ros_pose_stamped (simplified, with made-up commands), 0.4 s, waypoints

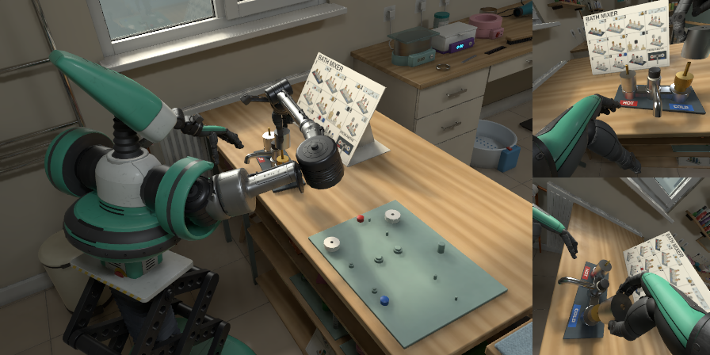R 550 -164 191, 0 0 -100, 91 42 0, 45, tips 15 14 124, 24 74 125, 6 74 125, -10 43 56, -22 42 51. L 529 54 73, -6 -46 -89, -97 23 -5, 96, tips 15 12 123, 21 -106 124, 4 -106 125, -13 -107 122, -28 -104 102. Base. Camera -527 -834 927, 67 47 -58, 51 -85 -10
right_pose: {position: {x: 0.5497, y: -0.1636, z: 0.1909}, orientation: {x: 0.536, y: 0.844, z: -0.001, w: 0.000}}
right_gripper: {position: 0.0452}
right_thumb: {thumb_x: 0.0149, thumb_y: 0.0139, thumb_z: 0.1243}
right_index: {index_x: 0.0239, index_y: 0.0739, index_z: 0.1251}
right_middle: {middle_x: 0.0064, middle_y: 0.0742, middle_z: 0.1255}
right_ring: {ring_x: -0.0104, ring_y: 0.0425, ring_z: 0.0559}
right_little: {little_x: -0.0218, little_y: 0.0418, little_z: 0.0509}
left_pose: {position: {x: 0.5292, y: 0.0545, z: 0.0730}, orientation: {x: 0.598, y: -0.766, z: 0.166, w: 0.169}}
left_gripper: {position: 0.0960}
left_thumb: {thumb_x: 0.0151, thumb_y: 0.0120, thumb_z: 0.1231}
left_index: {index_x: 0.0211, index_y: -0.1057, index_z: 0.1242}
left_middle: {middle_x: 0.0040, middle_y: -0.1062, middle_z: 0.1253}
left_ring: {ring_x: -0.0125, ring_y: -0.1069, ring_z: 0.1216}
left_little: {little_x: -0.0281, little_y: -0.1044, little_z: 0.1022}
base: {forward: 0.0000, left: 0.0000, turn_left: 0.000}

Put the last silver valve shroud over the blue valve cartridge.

right_pose: {position: {x: 0.5517, y: -0.1581, z: 0.1536}, orientation: {x: 0.536, y: 0.844, z: 0.002, w: 0.001}}
right_gripper: {position: 0.0306}
right_thumb: {thumb_x: 0.0159, thumb_y: 0.0322, thumb_z: 0.1214}
right_index: {index_x: 0.0230, index_y: 0.0658, index_z: 0.1236}
right_middle: {middle_x: 0.0062, middle_y: 0.0645, middle_z: 0.1227}
right_ring: {ring_x: -0.0102, ring_y: 0.0424, ring_z: 0.0559}
right_little: {little_x: -0.0214, little_y: 0.0417, little_z: 0.0508}
left_pose: {position: {x: 0.5291, y: 0.0540, z: 0.0731}, orientation: {x: 0.598, y: -0.766, z: 0.166, w: 0.169}}
